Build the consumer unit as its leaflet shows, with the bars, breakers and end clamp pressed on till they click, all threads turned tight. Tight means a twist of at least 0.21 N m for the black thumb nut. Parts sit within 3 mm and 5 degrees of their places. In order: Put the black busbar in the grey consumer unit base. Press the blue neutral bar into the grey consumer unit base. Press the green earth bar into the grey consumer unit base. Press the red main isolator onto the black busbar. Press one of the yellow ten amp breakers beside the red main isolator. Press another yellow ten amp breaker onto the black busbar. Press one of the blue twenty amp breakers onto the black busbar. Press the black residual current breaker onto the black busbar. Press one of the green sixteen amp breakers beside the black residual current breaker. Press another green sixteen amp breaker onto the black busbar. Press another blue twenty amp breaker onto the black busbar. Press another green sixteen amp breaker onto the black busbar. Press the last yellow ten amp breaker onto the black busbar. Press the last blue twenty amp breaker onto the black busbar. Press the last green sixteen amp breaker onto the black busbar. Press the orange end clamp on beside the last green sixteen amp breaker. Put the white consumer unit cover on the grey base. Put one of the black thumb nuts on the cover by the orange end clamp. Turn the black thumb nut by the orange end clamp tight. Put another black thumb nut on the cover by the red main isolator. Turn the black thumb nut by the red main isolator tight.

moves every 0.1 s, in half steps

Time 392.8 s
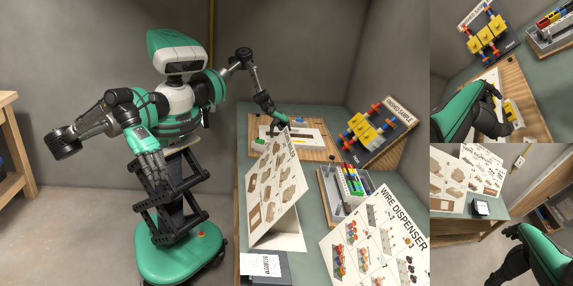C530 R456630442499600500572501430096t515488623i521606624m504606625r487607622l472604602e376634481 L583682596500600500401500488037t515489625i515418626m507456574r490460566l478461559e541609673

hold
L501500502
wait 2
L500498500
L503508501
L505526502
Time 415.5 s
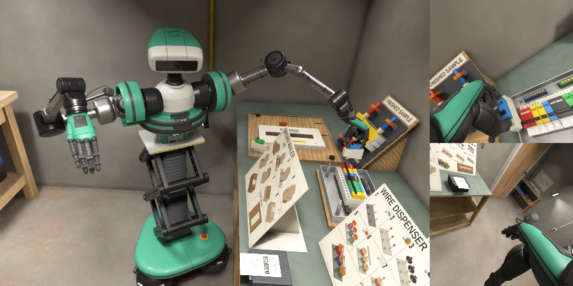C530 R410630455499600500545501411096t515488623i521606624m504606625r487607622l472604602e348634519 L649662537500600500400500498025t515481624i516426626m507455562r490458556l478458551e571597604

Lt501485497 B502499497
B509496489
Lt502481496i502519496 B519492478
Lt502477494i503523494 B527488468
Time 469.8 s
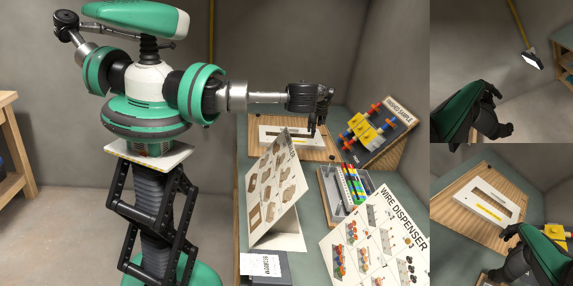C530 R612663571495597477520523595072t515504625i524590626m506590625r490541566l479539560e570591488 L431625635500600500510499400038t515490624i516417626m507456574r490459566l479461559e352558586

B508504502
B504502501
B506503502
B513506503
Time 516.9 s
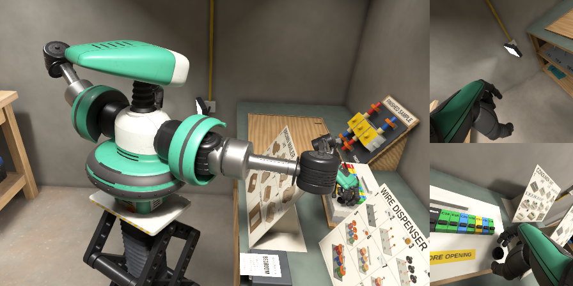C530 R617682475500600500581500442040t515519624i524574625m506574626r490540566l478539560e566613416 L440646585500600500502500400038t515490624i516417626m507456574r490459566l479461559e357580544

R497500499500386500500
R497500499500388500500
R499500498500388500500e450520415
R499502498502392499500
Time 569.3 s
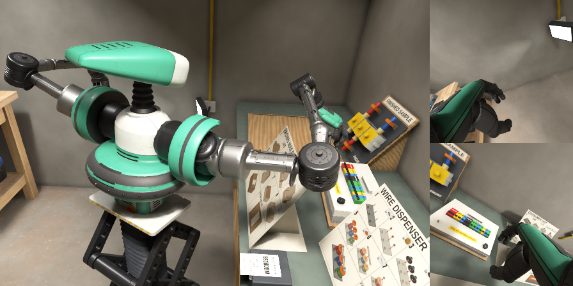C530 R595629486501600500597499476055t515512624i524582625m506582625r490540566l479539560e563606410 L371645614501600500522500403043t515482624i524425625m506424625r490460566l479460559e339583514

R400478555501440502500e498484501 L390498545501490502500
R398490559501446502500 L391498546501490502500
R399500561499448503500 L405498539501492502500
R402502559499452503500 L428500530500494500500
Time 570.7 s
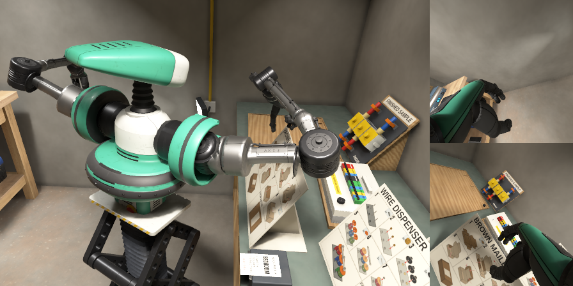C530 R562627505500600500592500538055t515512624i524582625m506582625r490541566l479539560e564600416 L342645626500600501531501405043t515482624i524425625m506424625r490460566l479460559e338587519

B500504492
B500507486
B500509480
R496498502 B500511475
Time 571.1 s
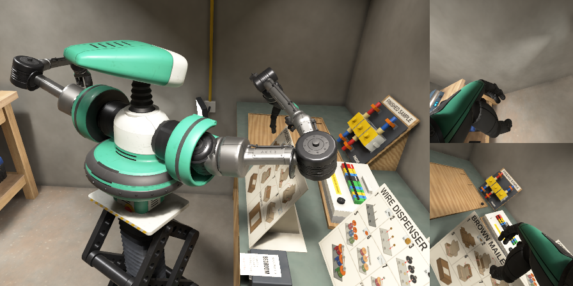C530 R562627502500600500594500535055t515512624i524582625m506582625r490540566l479539560e561600413 L346645631500600501528501404043t515482624i524425625m506424625r490460566l479460559e338587523

B500514469
B500517464
B501519458
B501521454
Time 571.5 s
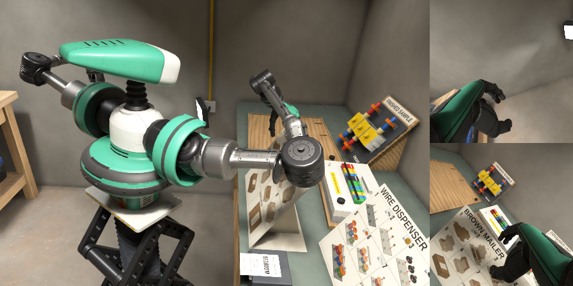C530 R560627494500600500597500525055t515512624i524582625m506582625r490540566l479539560e550600406 L358645643500600501518501402043t515482624i524425625m506424625r490460566l479460559e339587538

B501523449
B501525444
B501528439
B501530435
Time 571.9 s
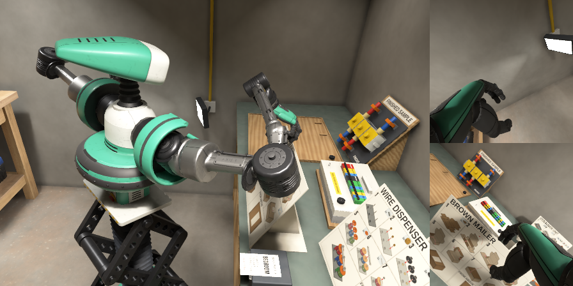C530 R556627484500600500599500512055t515512624i524582625m506582625r490540566l479539560e532600396 L376645659500600501505501400043t515482624i524425625m506424625r490460566l479460559e344587559

B501531431
B502533428
B502535424
B503536421
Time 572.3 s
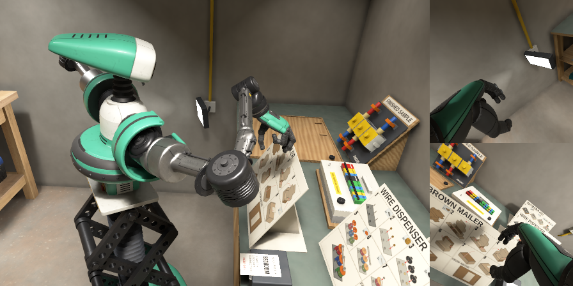C530 R546627467500600500599500490055t515512624i524582625m506582625r490540566l479539560e507600388 L410645679500600501482501402043t515482624i524425625m506424625r490460566l479460559e355587586

B503537418
B503538416
B502539413
B503540411
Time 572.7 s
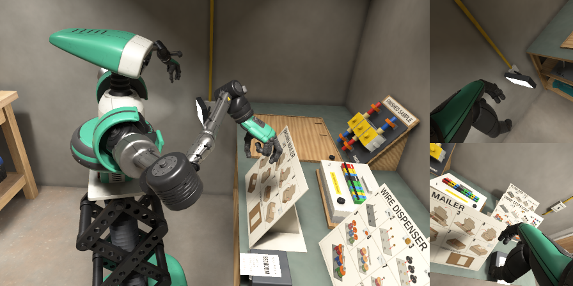C530 R535627455500600500595500470055t515512624i524582625m506582625r490541566l479539560e476600386 L445645690500600501462501407043t515482624i524425625m506424625r490460566l479460559e376587613

B503541410
B503542409
B503542409
B503542408
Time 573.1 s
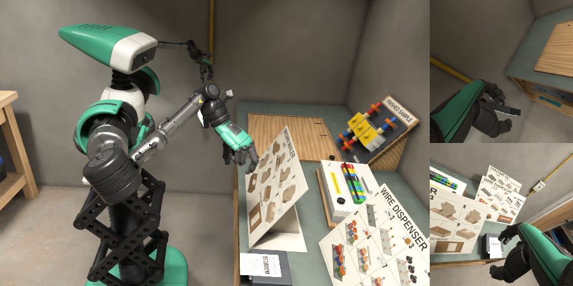C530 R515626442501600500583500444055t515512624i524582625m506582625r490541566l479539560e443600391 L496645693501600500437501422043t515482624i524425625m506424625r490460566l479460559e404587637

B503542408
B503542407
B503541408
B503541410
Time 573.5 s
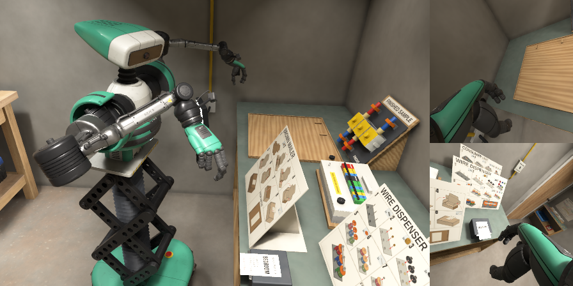C530 R497626436501600500568500426055t515512624i524582625m506582625r490541566l479539560e411600405 L536645684501600500421501438043t515482624i524425625m506424625r490460566l479460559e438587653

B503540412
B503540413
B503539414
B502538417
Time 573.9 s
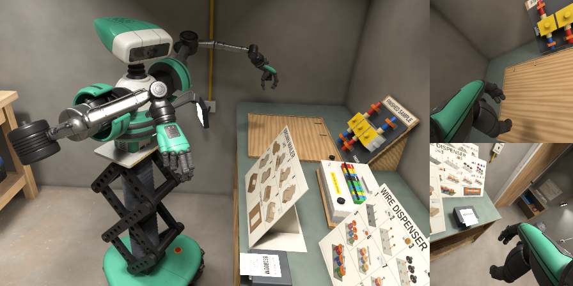C530 R474626435500600500544500410055t515512624i524582625m506582625r490541566l479539560e386600426 L581645662501600500407501463043t515482624i524425625m506424625r490460566l479460559e473587659

B502536420
B502535423
B502534426
B502532430
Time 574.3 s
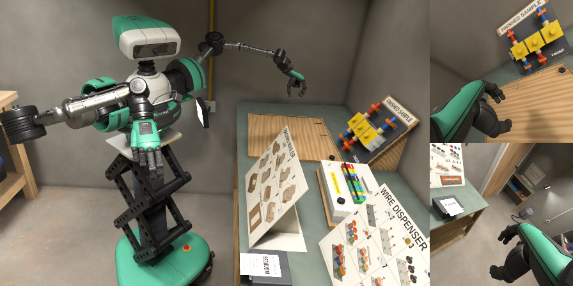C530 R457626438500600500524500403055t515512624i524582625m506582625r490541566l479539560e369600449 L610645637501600500401501484043t515482624i524425625m506424625r490460566l479460559e505587657

B502530434
B502528438
B501526442
B501524447
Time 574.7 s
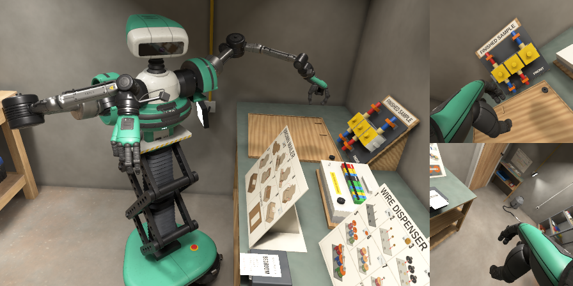C530 R443626443500600500506500400055t515512624i524582625m506582625r490540566l479539560e359600470 L630645612501600500400501502043t515482624i524424625m506424625r490460566l479460559e530587651

B500522452
B500520457
B500517461
B501515467
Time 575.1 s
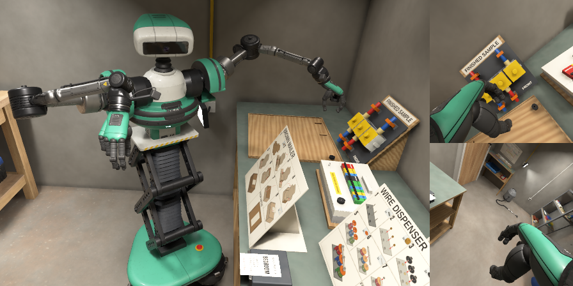C530 R434626449500600500493500400055t515512624i524582625m506582625r490540566l479539560e354600486 L641645592501600500401501515043t515482624i524425625m506424625r490460566l479460559e546587644

B501512473
B500510479
B500507484
B500505489
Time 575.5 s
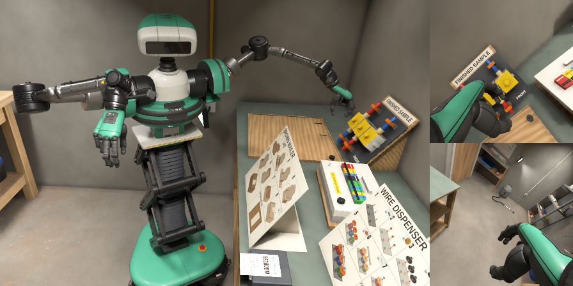C530 R430627452500600500487500401055t515512624i524582625m506582625r490541566l479539560e352600494 L645645581501600500402501521043t515482624i524425625m506424625r490460566l479460559e554587639

hold
hold
hold
R499504498 L499502498
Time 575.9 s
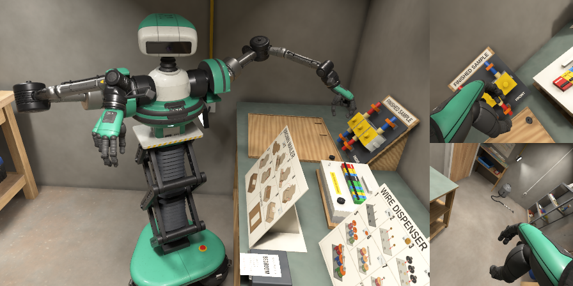C530 R429627452500600500486500401055t515512624i524582625m506582625r490540566l479539560e352600495 L646645580501600500402501522043t515482624i524425625m506424625r490460566l479460559e555587638

R500514500e504528491 L500514500e502516499
R502530499e506554486 L500530500e501532497
R502548499e506574481 L501546497e500546496
R501554497503500501500e505576484 L501554497e500548496
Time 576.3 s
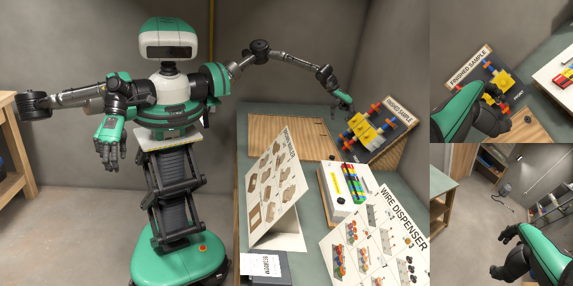C530 R429632452500600500486500401055t515512624i524582625m506582625r490541566l479539560e353609493 L646651580501600500402501522043t515482624i524425625m506424625r490460566l479460559e555593638

R501556497e504572487 L502556499503500501500e502546495
R500546500e503560489 L500546500e499540494
R501540502e503556489 L500540500e497540495
R500538500e503556489 L498538501e495540496
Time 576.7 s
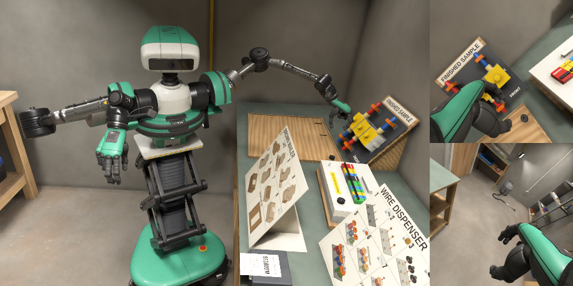C530 R429643452500600501486500401055t515512624i524582625m506582625r490541566l479539560e353622490 L646661579500600501402500522043t515482624i524425625m506424625r490460566l479460559e556602636

R500542500e503558489 L500540500e495540496
R500540500e503558489 L500540500e495538496
R500538500e503556489 L500538500e495538496
R500536500e505554488 L501536502e494538496
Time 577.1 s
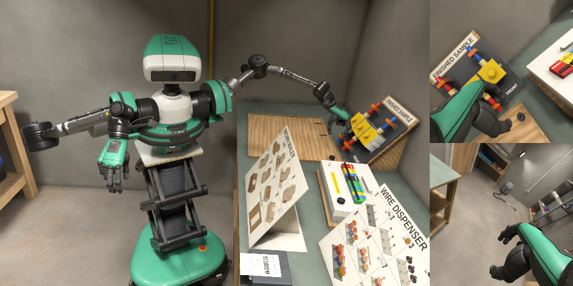C530 R429651452500600500486500401055t515512624i524582625m506582625r490541566l479539560e354634488 L646669579500600501402500522043t515482624i524425625m506424625r490460566l479460559e555610636

R499534503e505556488 L499534503e493540495
R499526503499500498500e509560482 L498526501497500499500e491542496
R499510503e510546484 L498510501e491528500
hold
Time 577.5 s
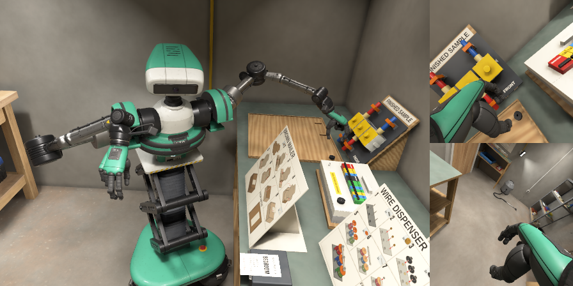C530 R429657452500600500486500401055t515512624i524582625m506582625r490541566l479539560e356645485 L646675579500600500402500522043t515482624i524425625m506424625r490460566l479460559e553617635

hold
hold
hold
L505526502
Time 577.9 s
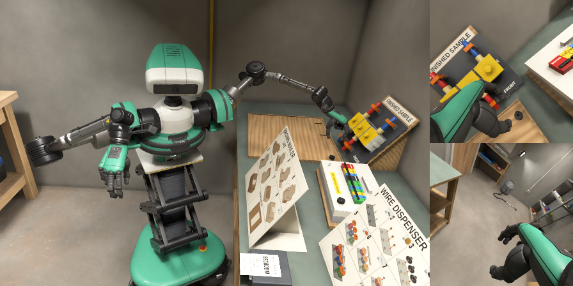C530 R429656452501600500486500401055t515512624i524582625m506582625r490541566l479539560e356645485 L646674580501600500402501522043t515482624i524425625m506424625r490460566l479460559e553617635

L510552506501498502500
L513580507501496502500
L513594507
L506586504
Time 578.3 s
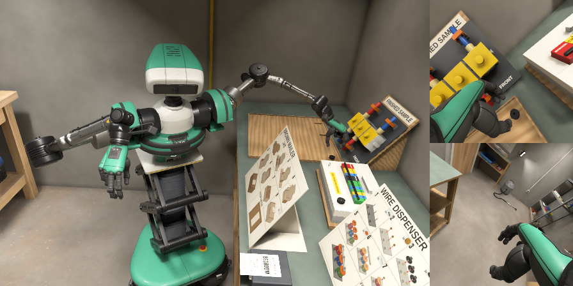C530 R429656452500600500486500401055t515512624i524582625m506582625r490541566l479539560e356645485 L648686581500600500402500520043t515482624i524424625m506424625r490460566l479460559e556620633

L501562502
L498532501
hold
L500500500
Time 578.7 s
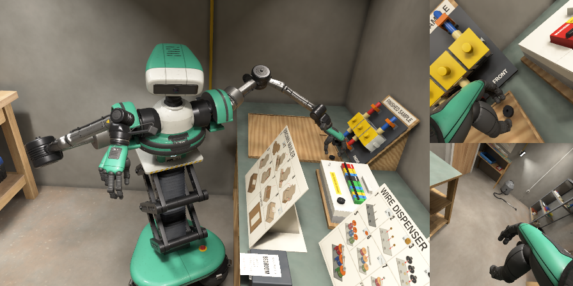C530 R429656452500600500486500401055t515512624i524582625m506582625r490540566l479539560e356645485 L648697581500600500402500520043t515482624i524424625m506424625r490460566l479460559e558621632

hold
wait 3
L501500497
hold
hold
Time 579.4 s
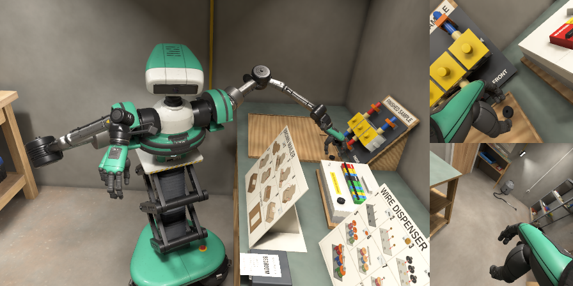C530 R429656452500600500486500401055t515512624i524582625m506582625r490541566l479539560e356645485 L648697581500600500402500520043t515482624i524424625m506424625r490460566l479460559e558621632

hold
L500512500
L500524500
L500530500
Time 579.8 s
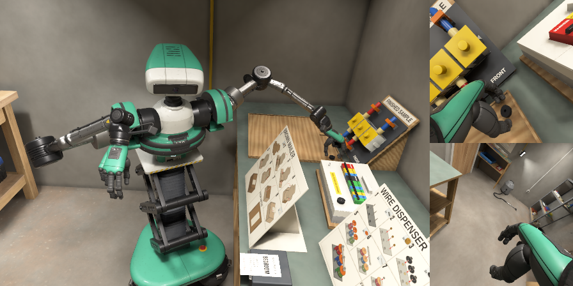C530 R429656452500600500486500401055t515512624i524582625m506582625r490540566l479539560e356645485 L648700581500600500402500520043t515482624i524424625m506424625r490460566l479460559e559622632

L502526499
hold
hold
L498500501
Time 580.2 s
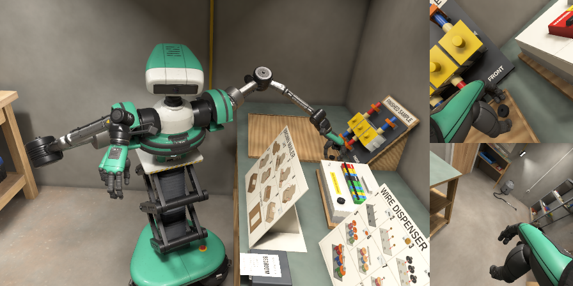C530 R429656452500600500486500401055t515512624i524582625m506582625r490541566l479539560e356645485 L648702581500600500402500520043t515482624i524424625m506424625r490460566l479460559e560623631

hold
hold
L499500503
L498500505
hold
